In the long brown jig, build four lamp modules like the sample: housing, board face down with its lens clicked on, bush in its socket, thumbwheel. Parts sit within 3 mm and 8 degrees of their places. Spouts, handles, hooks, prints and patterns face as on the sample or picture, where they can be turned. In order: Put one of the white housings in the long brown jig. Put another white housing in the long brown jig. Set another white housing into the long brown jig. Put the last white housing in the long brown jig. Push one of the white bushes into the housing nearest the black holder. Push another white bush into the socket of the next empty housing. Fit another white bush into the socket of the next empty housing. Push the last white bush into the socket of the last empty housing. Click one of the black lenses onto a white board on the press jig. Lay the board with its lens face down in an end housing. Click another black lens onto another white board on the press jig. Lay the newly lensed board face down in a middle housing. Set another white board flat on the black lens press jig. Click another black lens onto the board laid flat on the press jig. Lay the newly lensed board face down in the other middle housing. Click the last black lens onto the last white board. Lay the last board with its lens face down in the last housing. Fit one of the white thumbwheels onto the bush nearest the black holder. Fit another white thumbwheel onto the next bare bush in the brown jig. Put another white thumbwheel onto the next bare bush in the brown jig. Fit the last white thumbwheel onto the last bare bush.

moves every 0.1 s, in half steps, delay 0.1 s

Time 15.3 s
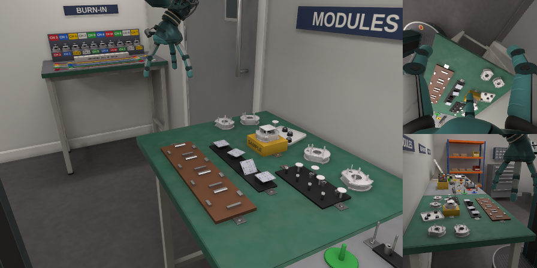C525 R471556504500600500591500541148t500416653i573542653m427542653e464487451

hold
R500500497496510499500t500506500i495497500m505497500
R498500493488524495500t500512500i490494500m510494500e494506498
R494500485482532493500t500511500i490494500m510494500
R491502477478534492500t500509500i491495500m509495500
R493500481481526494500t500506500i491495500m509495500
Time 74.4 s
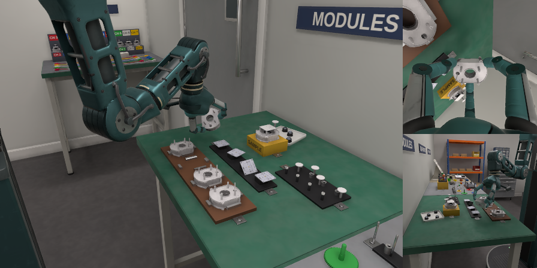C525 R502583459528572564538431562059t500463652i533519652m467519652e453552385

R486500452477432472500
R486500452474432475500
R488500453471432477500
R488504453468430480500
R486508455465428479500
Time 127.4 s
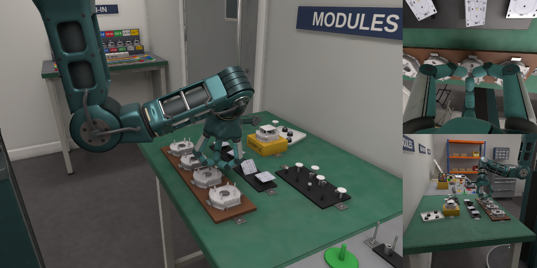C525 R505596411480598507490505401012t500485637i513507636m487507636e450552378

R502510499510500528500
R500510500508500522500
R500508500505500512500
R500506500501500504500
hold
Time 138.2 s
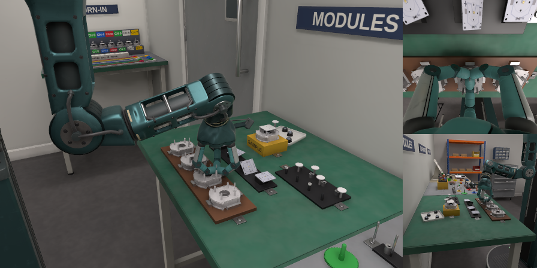C525 R506601410500600500491500400000t500491635i507504635m493504635e441552376

R500490500t500497500i503502500m497502500
R500484500t500497500i504502500
R500478500t500497501i503502501m498501501
R500472500m498501501
R500476500m498501501
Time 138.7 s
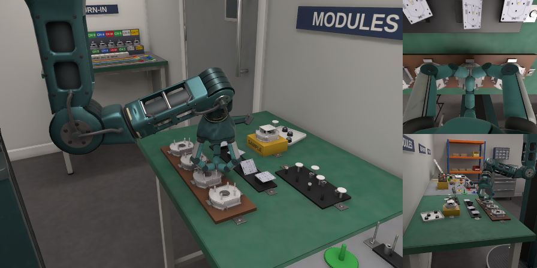C525 R506598410500600500491500400009t500487635i511507635m489506635e441552376

R500484500m499501501
Rt500499500
hold
hold
hold
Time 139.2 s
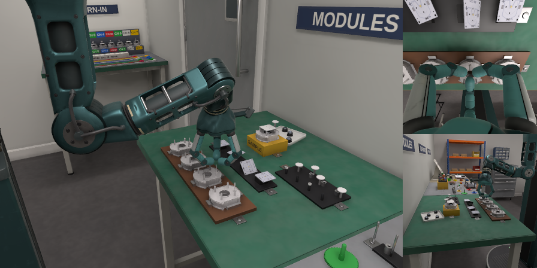C525 R506594410500600500491500400012t500485636i512507636m487507636e442552376

R500500500
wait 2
R506494501
R517486502
R542480504500502500500
R568482507
R591492510500502500500
R608502512500502500500
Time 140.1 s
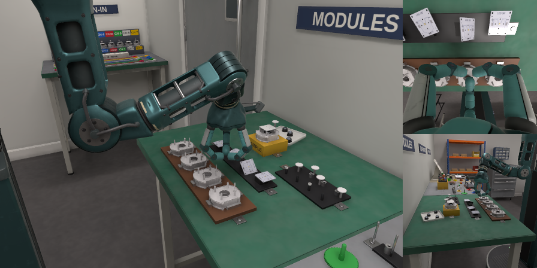C525 R512591411500600500490500401012t500485636i512507636m487507636e451552379

R615512511
R615520511
R604526510500498500500
R589528510
R560524507500498497500
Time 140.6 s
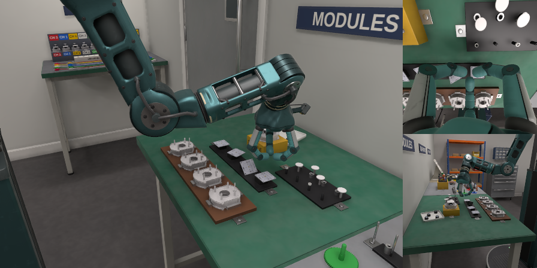C525 R543594414499600500489500401012t500485636i512507636m487507636e478546384

R534518503500498497500
R511510501
R503502500
hold
hold
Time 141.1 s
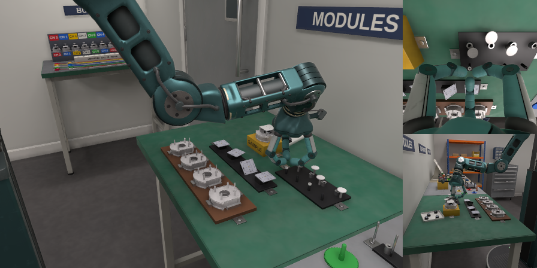C525 R552598415500600500491500400012t500485636i512507636m487507636e486543385

hold
hold
hold
R500506500
R500514500
R501522502
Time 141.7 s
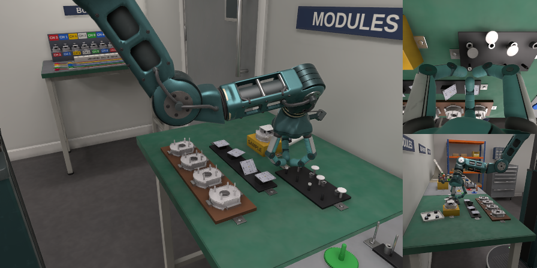C525 R552599415500600500491500400012t500485636i512507636m487507636e486543385

R501524502
R500520500
R500514500
hold
hold
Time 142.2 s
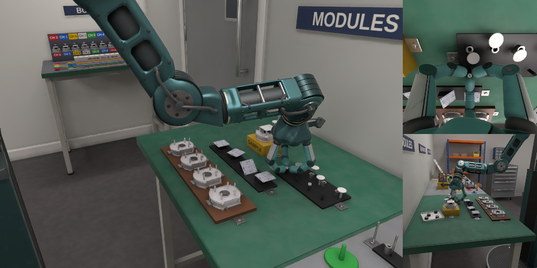C525 R552604415500600500491500400012t500485636i512507636m487507636e486543385

hold
Rt500505500i496498500m504498500
hold
Rt500505500m504498500
Rt500504500i496498500m504498500
Rt500501499i498499499m502499499
